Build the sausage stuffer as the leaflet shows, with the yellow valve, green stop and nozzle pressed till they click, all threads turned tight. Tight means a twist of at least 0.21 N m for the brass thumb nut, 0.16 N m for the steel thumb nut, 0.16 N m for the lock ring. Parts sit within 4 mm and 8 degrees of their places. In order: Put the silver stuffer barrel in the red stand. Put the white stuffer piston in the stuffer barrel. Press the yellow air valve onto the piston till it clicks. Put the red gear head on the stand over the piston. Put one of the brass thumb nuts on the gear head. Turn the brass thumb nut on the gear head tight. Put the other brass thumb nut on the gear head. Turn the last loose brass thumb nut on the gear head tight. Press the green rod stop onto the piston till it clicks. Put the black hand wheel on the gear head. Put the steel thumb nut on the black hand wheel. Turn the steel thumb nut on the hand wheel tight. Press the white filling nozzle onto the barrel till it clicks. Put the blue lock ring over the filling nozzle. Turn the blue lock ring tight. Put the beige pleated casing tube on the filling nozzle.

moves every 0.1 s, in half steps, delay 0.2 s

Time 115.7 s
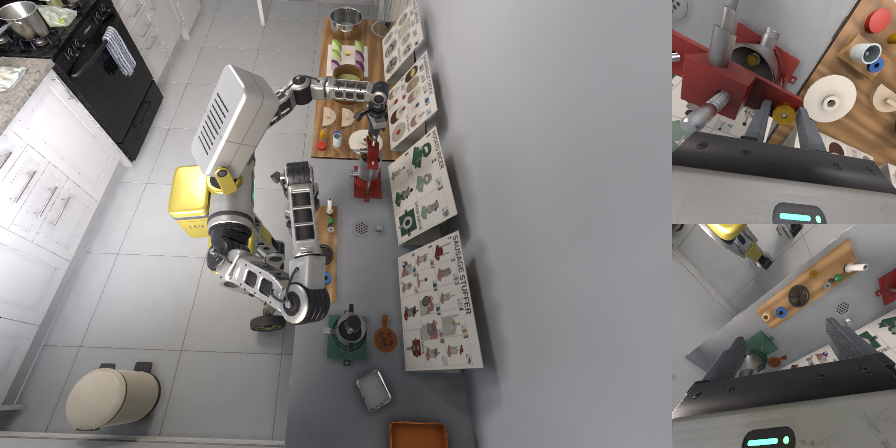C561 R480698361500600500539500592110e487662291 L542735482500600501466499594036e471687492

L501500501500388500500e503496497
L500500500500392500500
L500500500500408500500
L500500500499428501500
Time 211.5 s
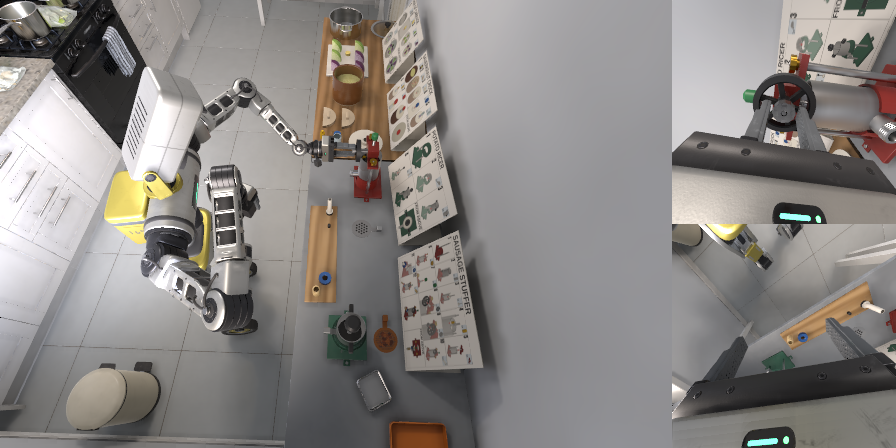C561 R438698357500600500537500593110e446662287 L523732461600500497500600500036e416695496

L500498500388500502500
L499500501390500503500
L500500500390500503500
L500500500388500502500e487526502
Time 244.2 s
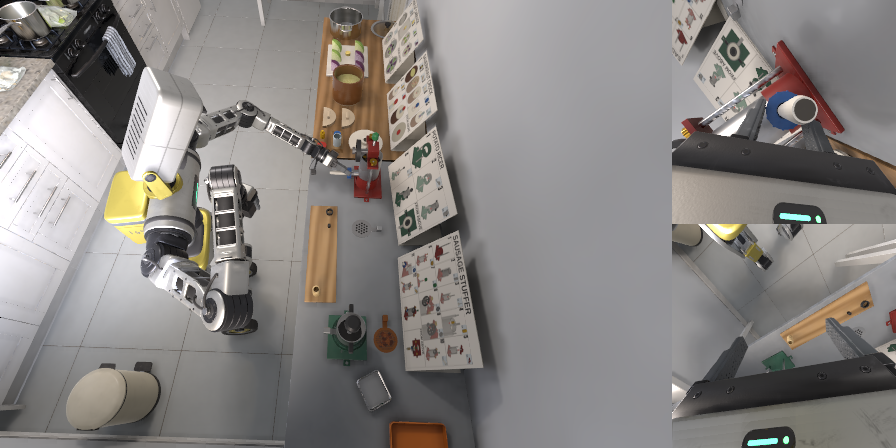C561 R438698357500600500537500593110e446662287 L522774465586537464502567574049e412718493

L499500499500500500495
hold
L499500499503500500500
L499502499538500500500
L500504500583500499500
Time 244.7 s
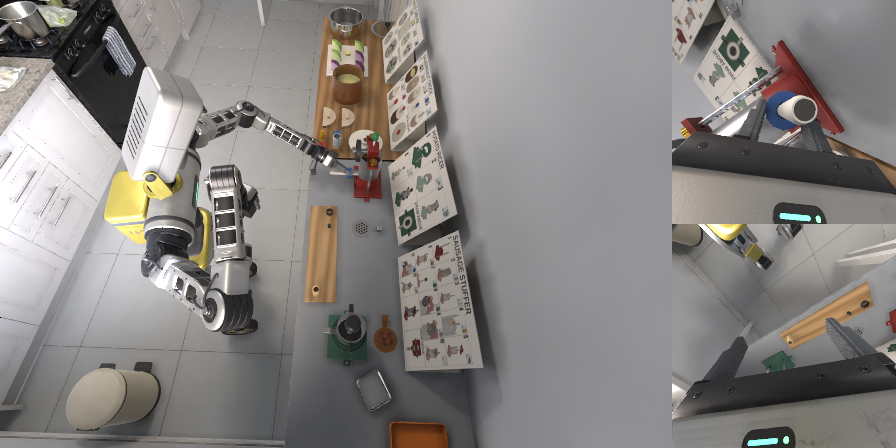C561 R438698357500600500537500593110e446662287 L522774465586537464502566575047e412719494

L500504500606502498500e513484498
L500504503609502498500e527484489
L500504503610502497500
L500502503610500497500e550496465
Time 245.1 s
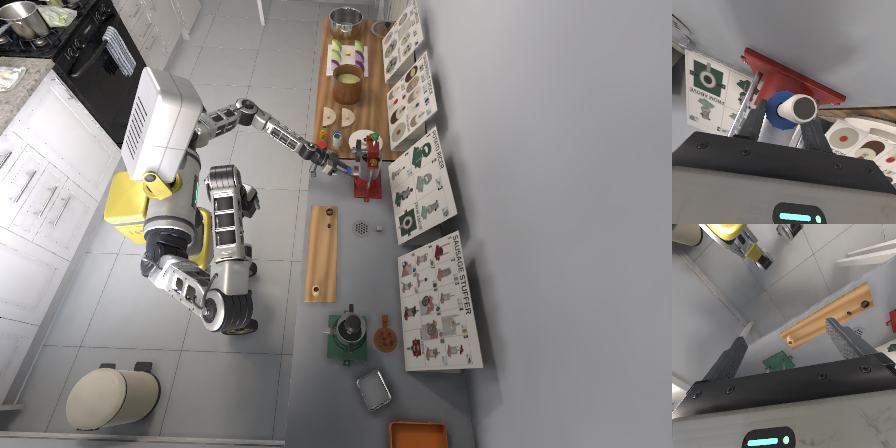C561 R438698357500600500537500593110e446662287 L522774465586550492503511599047e413716494

L501502501610500497500
L501502501610500499500
L503502503610500499500e550524438
L503500503607500497500
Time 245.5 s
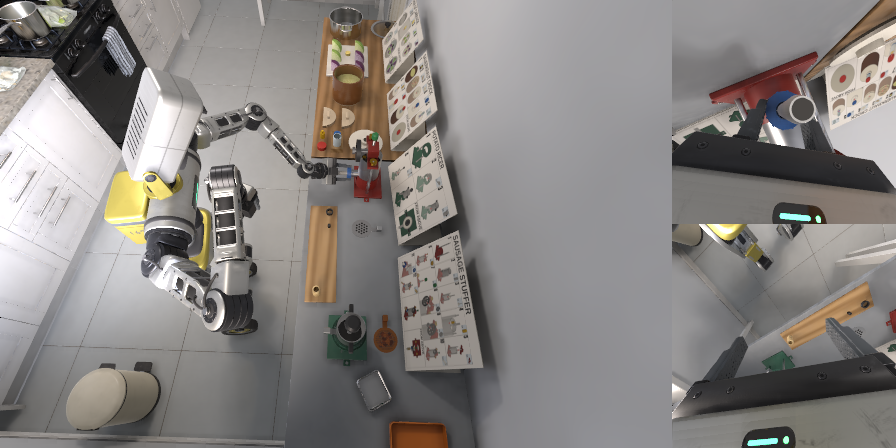C561 R438698357500600500537500593110e446662287 L522774466588537531502434575047e422716487

L501500501574500498500
L503500500528500499511
hold
hold
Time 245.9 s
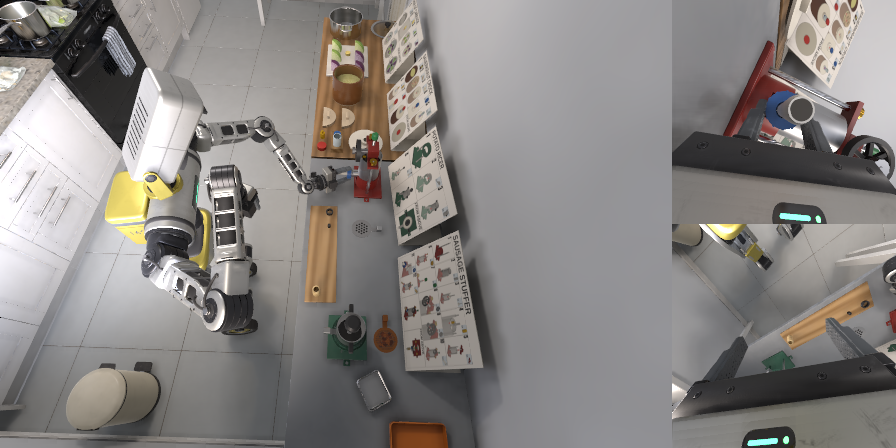C561 R438698357500600500537500593110e446662287 L522774466588510547501402521049e430721475

hold
L500500500497500500500
L499502501463500501500e491484522
L500502503418500502500
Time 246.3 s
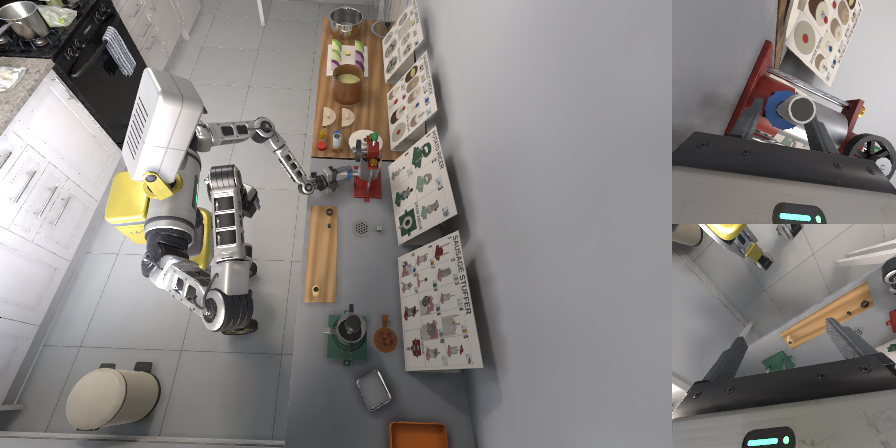C561 R438698357500600500537500593110e446662287 L522774466588510546501402521058e431721475

L501502501395500503500
L499500499390500503500e454476558
L500500497390500503500
L501500499390502503500
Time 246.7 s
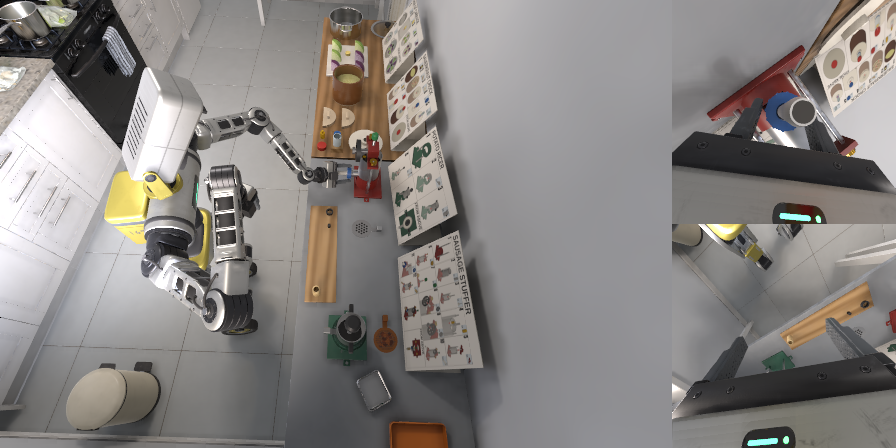C561 R438698357500600500537500593110e446662287 L522774466587540528502440580058e423716486

L499502499390502503500e453500535
L499500499388500502500
L500500497390500503500
L499500499394502502500
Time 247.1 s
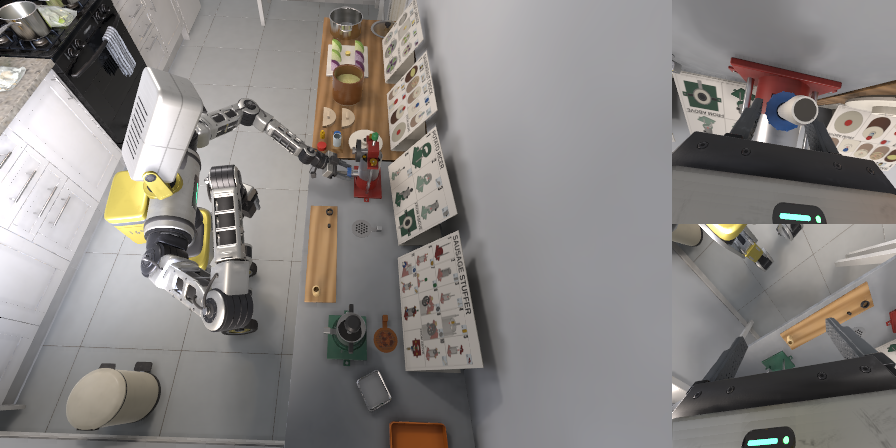C561 R438698357500600500537500593110e446662287 L522774465586550493503509600058e415715493

L500498500429502499500
L499500499472502498500
L500498497
hold
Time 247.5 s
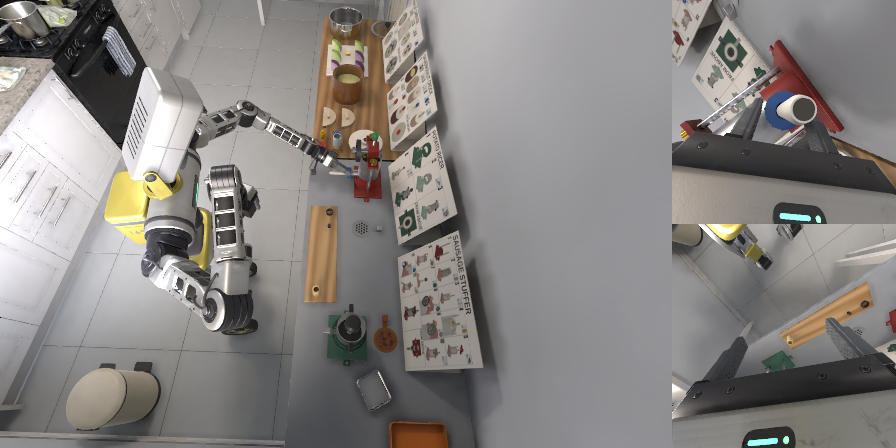C561 R438698357500600500537500593110e446662287 L522774465586537464502566575058e412718494

L500500500501500501495
hold
L500500500500500500495
hold
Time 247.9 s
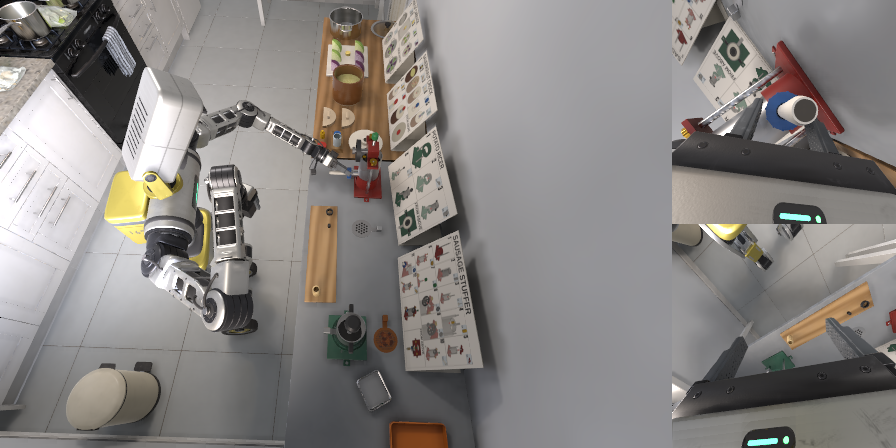C561 R438698357500600500537500593110e446662287 L522774465585537464502567574058e412718494

hold
L501500499500500500495
hold
L500500500500500500495
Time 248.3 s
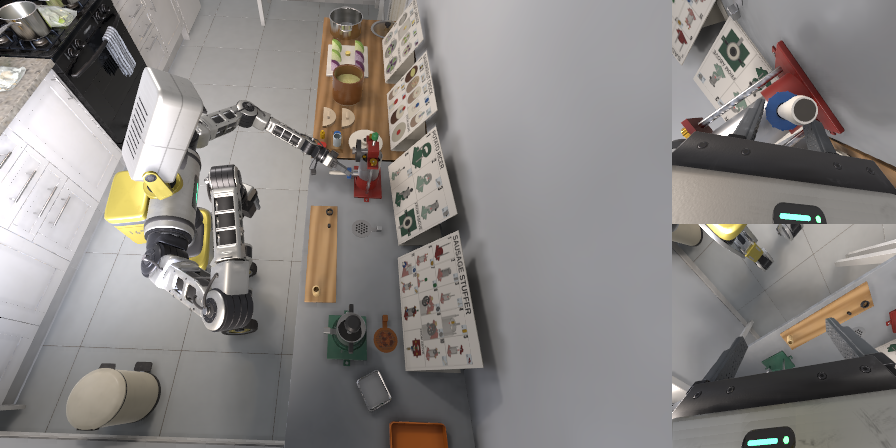C561 R438698357500600500537500593110e446662287 L522774465586537464502567574048e412718493

hold
L500498500500500500495
L500500500503500500504
L500500500537500499500
L500502500582500498500
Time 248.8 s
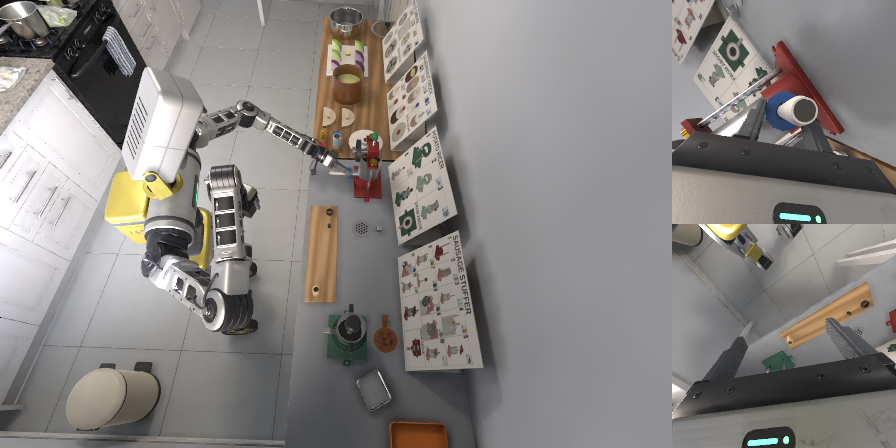C561 R438698357500600500537500593110e446662287 L522774465585537464502567574047e412718493

L501502501606500498500e513484498
L501502501610500497500
L501502501610502497500e539490476
L501500501610502497500
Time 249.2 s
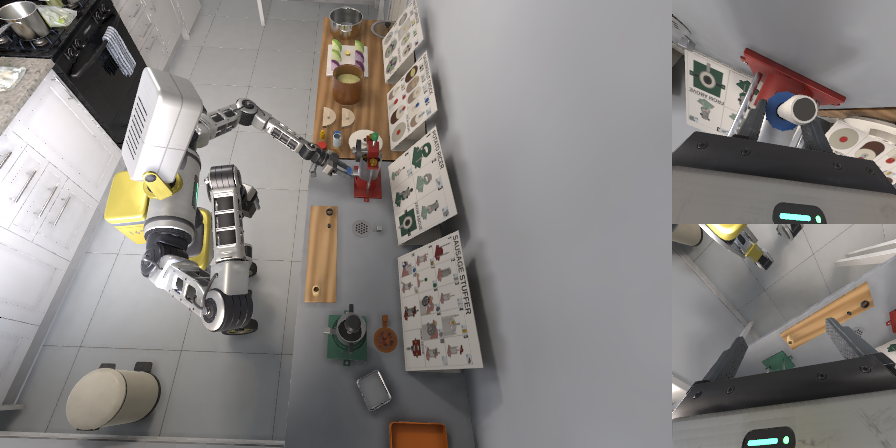C561 R438698357500600500537500593110e446662287 L522774465586550492502511599047e413716494

L501500501610500497500e551506455
L501500501610500497500
L501500501612500498500e550522438
L501500501607500497500
